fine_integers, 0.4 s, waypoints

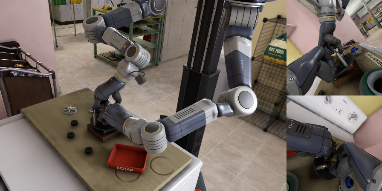R 503 -2 93, 1 0 -100, 93 -37 1, 4, tips 18 32 106, 19 59 107, 6 43 73, -10 40 65, -21 39 58. L 516 26 84, 0 -67 -74, -1 74 -67, 0, tips 21 -44 80, 17 -48 124, 6 -44 74, -10 -40 66, -22 -38 59. Base. Camera 913 550 567, -64 -59 -49, -71 70 7
50305,-210,9312,25913,17672,65,385,1753,3249,10571,1869,5938,10745,613,4330,7279,-973,4019,6459,-2143,3918,5824,51647,2574,8418,-131,29295,-11296,0,2134,-4433,8009,1720,-4769,12449,617,-4392,7436,-1015,-4011,6646,-2215,-3830,5949,0,0,0

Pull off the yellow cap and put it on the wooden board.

50328,-219,9288,25912,17676,54,0,1866,4065,10264,2005,4994,10346,613,4333,6856,-969,4013,6040,-2043,4018,5524,51676,2526,8144,-136,29294,-11306,0,2139,-4449,8014,1716,-4826,12501,619,-4391,7427,-1015,-3974,6657,-2206,-3832,5939,12,-7,-2
